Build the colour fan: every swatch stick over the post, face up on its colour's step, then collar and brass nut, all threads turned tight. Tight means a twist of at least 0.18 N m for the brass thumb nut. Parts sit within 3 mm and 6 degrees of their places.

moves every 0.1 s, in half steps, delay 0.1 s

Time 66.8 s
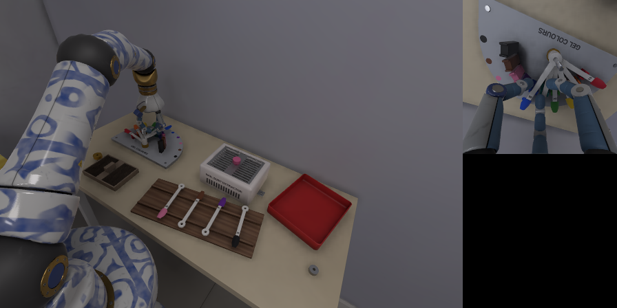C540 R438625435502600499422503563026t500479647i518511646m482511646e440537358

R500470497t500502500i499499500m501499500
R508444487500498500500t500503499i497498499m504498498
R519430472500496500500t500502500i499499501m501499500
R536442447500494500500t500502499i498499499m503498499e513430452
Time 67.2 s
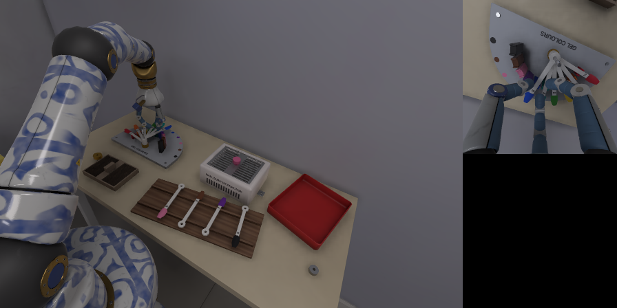C540 R439617433502600499422502562022t500481646i516510646m484509646e441534356

R552468424498494501500t500502499i497498499m503498499
R564488411498492501500t500500501i500500501m499501500
R565496408498492501500t500499501i501501501m498501501
R563498406498492501500
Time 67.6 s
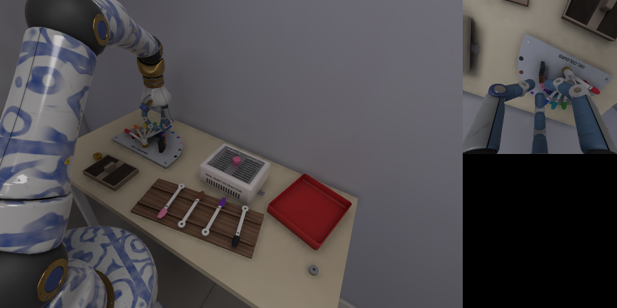C540 R450611418502600500418502558019t500482646i515509646m485509646e445519344

R563500406498494501500
R563500406497494500500
R563500406497492500500
R563500409498492501500
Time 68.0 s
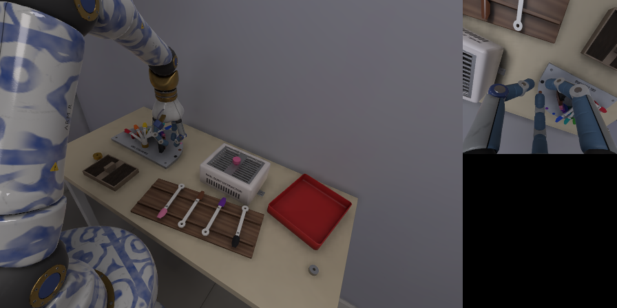C540 R463610398502600500416501554022t500481647i516510647m484509647e450508330

R563500409500494500500
R563498409500494500500
R563498409498492501500
R563500409498492501500
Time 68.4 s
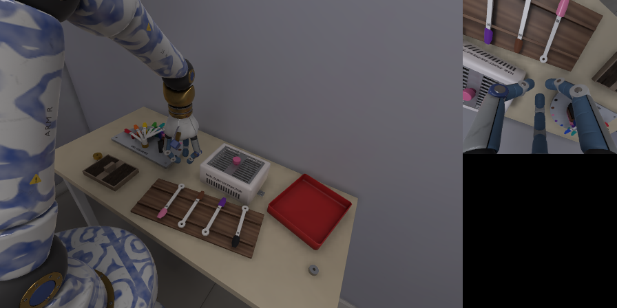C540 R477610379501600501413500549022t500481647i516510647m484509647e454501317

R563500409497492500500
R562502407497494500500
R561510410498494501500
R557534418498494501500
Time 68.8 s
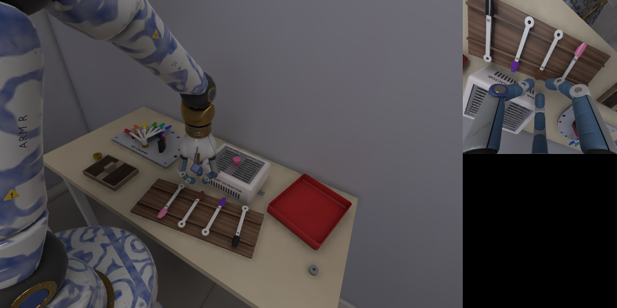C540 R490611360500600500410500545022t500481647i516510647m484509647e455498307

R549556431500492500500
R532568455499494498500
R517568476499494498500e531520534
R506554491
